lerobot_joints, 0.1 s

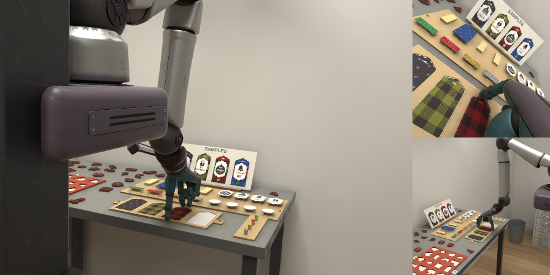R joints 1 69 4 116 4 -43 -6, 473 34 15, 2 0 -100, 100 2 2, 96, tips 15 -11 123, 24 100 126, 6 105 125, -10 40 66, -22 39 59. Torso joints 832. Base. Camera -393 -373 348, 92 36 -15, 37 -93 6
{"j1.pos": 0.8, "j2.pos": 68.8, "j3.pos": 3.9, "j4.pos": 116.3, "j5.pos": 4.3, "j6.pos": -43.4, "j7.pos": -5.7, "grip.pos": 100, "thumb_x.pos": 15.1, "thumb_y.pos": -10.5, "thumb_z.pos": 123.3, "index_x.pos": 23.7, "index_y.pos": 99.9, "index_z.pos": 126.1, "middle_x.pos": 6.2, "middle_y.pos": 104.7, "middle_z.pos": 124.8, "ring_x.pos": -9.9, "ring_y.pos": 39.9, "ring_z.pos": 65.6, "little_x.pos": -21.8, "little_y.pos": 38.9, "little_z.pos": 59.2, "t1.pos": 831.6, "forward.pos": 0.0, "left.pos": 0.0, "turn_left.pos": 0.0}

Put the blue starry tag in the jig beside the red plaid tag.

{"j1.pos": -1.2, "j2.pos": 65.9, "j3.pos": 4.1, "j4.pos": 114.6, "j5.pos": 7.1, "j6.pos": -38.9, "j7.pos": -6.4, "grip.pos": 100, "thumb_x.pos": 14.3, "thumb_y.pos": -10.8, "thumb_z.pos": 123.2, "index_x.pos": 23.9, "index_y.pos": 103.5, "index_z.pos": 124.9, "middle_x.pos": 6.2, "middle_y.pos": 104.5, "middle_z.pos": 124.8, "ring_x.pos": -10.2, "ring_y.pos": 40.2, "ring_z.pos": 64.9, "little_x.pos": -21.6, "little_y.pos": 39.0, "little_z.pos": 59.3, "t1.pos": 831.7, "forward.pos": 0.0, "left.pos": 0.1, "turn_left.pos": 0.0}
